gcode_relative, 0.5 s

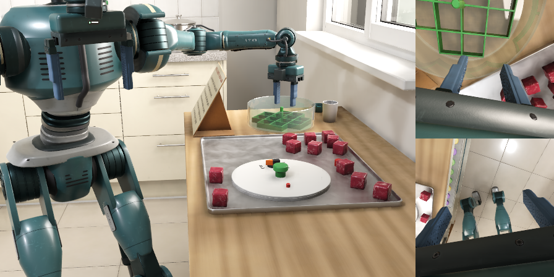R 471 -95 327, 0 0 -100, 0 -100 0, 110. L 83 696 105, 1 0 -100, 97 25 1, 51. Base. Camera 1234 -374 492, -79 52 -31, 56 83 -2

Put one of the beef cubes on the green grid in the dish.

T2 G91 G1 X85.4 Y-61.8 Z-20.8 A-0.1 B0.2 C0.6 S50.5
